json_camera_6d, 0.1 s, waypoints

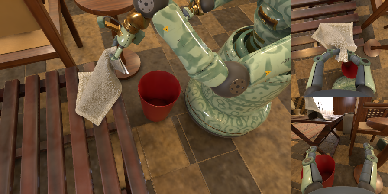R 118 -331 712, -88 45 -17, -48 -81 34, 83, tips 0 -50 96, 0 49 97. L -86 -107 428, -56 43 71, -5 -87 48, 1, tips 0 10 94, 0 -2 91. Camera 996, 1 -48 -88
{"right": {"position": [0.118, -0.331, 0.712], "rotation": [-0.014, -0.385, -0.923, -0.481, -0.806, 0.344], "gripper": 0.083, "thumb": [0.000, -0.050, 0.096], "index": [0.000, 0.049, 0.097]}, "left": {"position": [-0.086, -0.107, 0.428], "rotation": [-0.828, -0.236, -0.508, -0.049, -0.873, 0.485], "gripper": 0.001, "thumb": [0.000, 0.010, 0.094], "index": [0.000, -0.002, 0.091]}}

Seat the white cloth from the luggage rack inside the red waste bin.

{"right": {"position": [0.118, -0.331, 0.712], "rotation": [-0.013, -0.384, -0.923, -0.481, -0.807, 0.343], "gripper": 0.083, "thumb": [0.000, -0.049, 0.096], "index": [0.000, 0.049, 0.097]}, "left": {"position": [-0.045, -0.137, 0.439], "rotation": [-0.849, -0.290, -0.442, 0.047, -0.874, 0.483], "gripper": 0.000, "thumb": [0.000, -0.019, 0.071], "index": [0.000, 0.028, 0.059]}}
